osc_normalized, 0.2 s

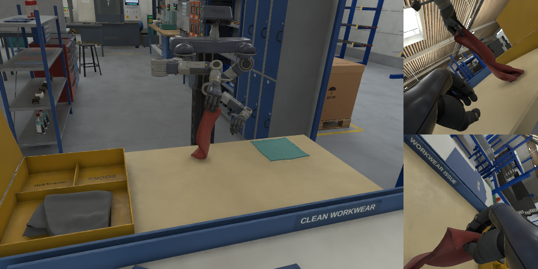R 545 -166 303, 14 -28 -95, 97 -13 18, 2, tips 15 40 122, 21 56 124, 4 58 125, -13 54 122, -28 56 109. L 346 44 76, 57 -48 -67, -51 43 -75, 12, tips 15 -33 124, 21 -60 125, 4 -60 125, -13 -61 122, -28 -63 109. Base. Camera 1884 -646 809, -87 28 -41, 29 96 4

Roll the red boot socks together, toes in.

[0.007, 0.063, -0.030, -0.005, 0.014, 0.097, 1.00, 0.000, 0.000, 0.000, 0.000, 0.000, 0.000, 0.000, 0.000, 0.000, 0.000, 0.000, 0.000, 0.000, 0.000, 0.000, 0.000, 0.000, 0.000, 0.000, 0.000, 0.000, 0.75, 0.000, 0.000, 0.000, 0.000, 0.000, 0.000, 0.000, 0.000, 0.000, 0.000, 0.000, 0.000, 0.000, 0.000, 0.000, 0.000, 0.000, 0.000]
